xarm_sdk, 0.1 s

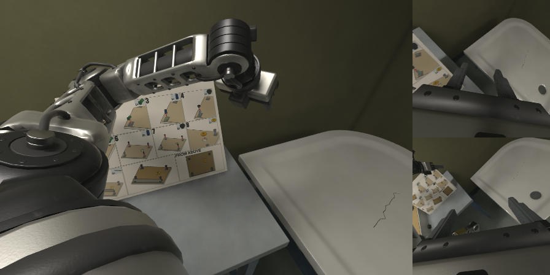R 297 -257 1136, 52 62 -58, 63 -74 -22, 110. L 456 310 1022, 69 19 -70, 26 -97 -1, 56. Base. Head 50 38. Camera 96 66 1238, 51 60 -62, 77 -64 0
right.set_servo_cartesian([297.2, -257.2, 1136.5, -159.1, -51.3, 24.0])
right.set_gripper_position(850)
left.set_servo_cartesian([455.6, 310.5, 1021.9, -179.6, -45.3, 14.6])
left.set_gripper_position(436)
base.move(0.0, 0.0, 0.0)
head.move(50.0, 38.0)

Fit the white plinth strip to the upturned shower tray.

right.set_servo_cartesian([297.3, -256.4, 1136.7, -159.1, -51.4, 24.0])
left.set_servo_cartesian([455.5, 311.2, 1022.0, -179.5, -45.3, 14.6])
base.move(0.0, 0.0, 6.8)
